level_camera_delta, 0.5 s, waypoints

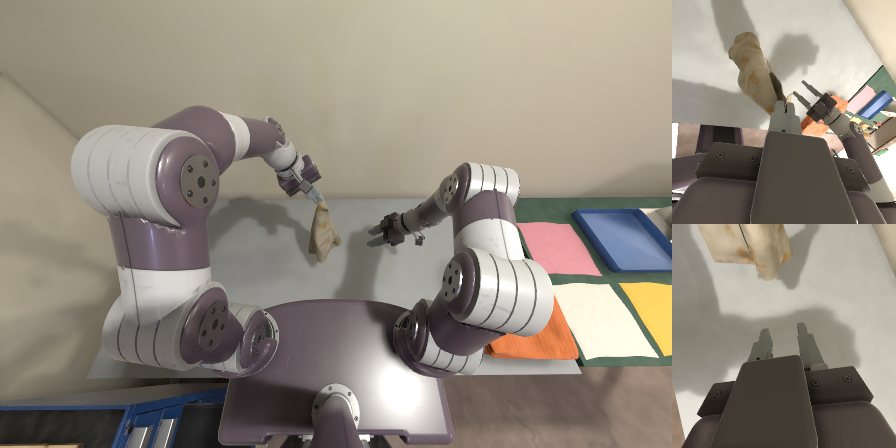R 129 699 389, -61 79 9, 16 1 99, 38. L -54 494 407, 40 91 5, 86 -39 33, 2. Base. Head 0 57. Camera 1682, 0 84 54, 100 0 0

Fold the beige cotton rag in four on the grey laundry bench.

R496495501500498503500 L500504499504528509502 B500500500
